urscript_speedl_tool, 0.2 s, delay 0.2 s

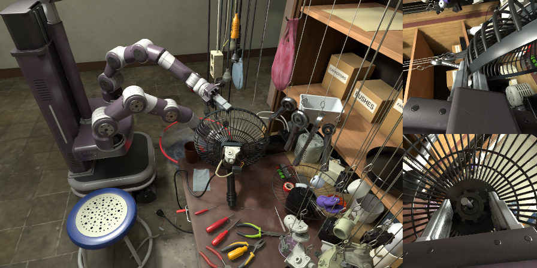R 131 751 822, 41 -40 -82, -65 -76 5, 61. L 111 587 873, 63 15 -76, 15 94 30, 11. Camera 915, 0 64 77, 100 0 0

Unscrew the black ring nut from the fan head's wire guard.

speedl(in_tool([0.000, 0.000, -0.002, 0.01, 0.03, -0.01]), a=5) # right
rq_move(91) # right
speedl(in_tool([0.000, 0.000, 0.000, 0.00, 0.00, 0.00]), a=5) # left
rq_move(234) # left
